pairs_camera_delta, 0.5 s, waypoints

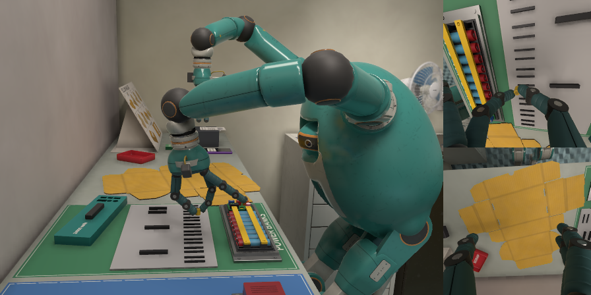R -66 -108 1293, -3 98 22, 10 22 -97, 126, tips 0 -75 146, 12 74 147, -12 74 147. L -54 135 889, 14 94 30, -99 13 7, 50, tips 0 10 145, 12 -105 127, -12 -10 147. Base. Camera 386, 3 -98 -22

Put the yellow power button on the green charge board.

R: position x=+0 y=+0 z=+0 | L: position x=+91 y=-17 z=+88 rotation rx=+6.1 ry=-49.6 rz=-14.7 grip=-15 thumb thumb_x=+0 thumb_y=-7 thumb_z=-3 index index_x=+0 index_y=-1 index_z=-1 middle middle_x=+0 middle_y=+9 middle_z=-4 | base forward=+0 left=+0 turn_left=+0.0
